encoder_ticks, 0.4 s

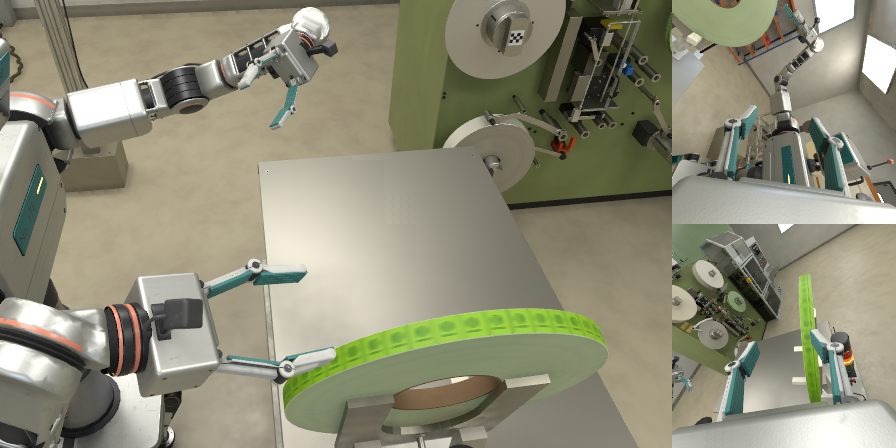R joints 103 63 -35 79 -127 106 -17, 597 -523 1532, 88 31 -36, 20 -93 -31, 88. L joints 94 13 -40 38 -88 131 -51, 581 68 1435, -46 -88 -11, -54 18 83, 88. Torso joints 342. Camera 562 -918 2045, 12 71 -69, 99 -15 2
3215,2766,1649,2949,598,3252,1857,88,3113,2196,1587,2481,1046,3543,1470,88,342

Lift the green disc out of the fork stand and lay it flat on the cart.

3371,2697,1472,2800,450,3388,1776,88,3126,2178,1576,2442,1021,3467,1587,88,342
